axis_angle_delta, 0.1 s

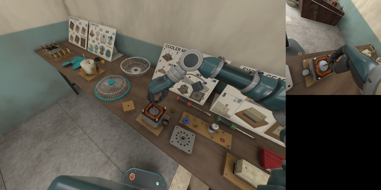R 416 9 191, 0 1 -100, -35 94 1, 6, tips 15 33 125, 24 52 125, 7 57 125, -10 42 56, -22 42 51. Base. Camera 129 13 567, 63 13 -76, 20 -98 0

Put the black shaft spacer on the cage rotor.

position: 0.0 0.1 -0.5; gripper: 0.0; thumb: 0.1 1.3 -0.4; index: -0.1 -0.4 -0.2; middle: -0.1 -0.7 -0.3; ring: 0.0 0.0 0.0; little: 0.1 0.0 0.1
base: 0.0 0.0 0.0
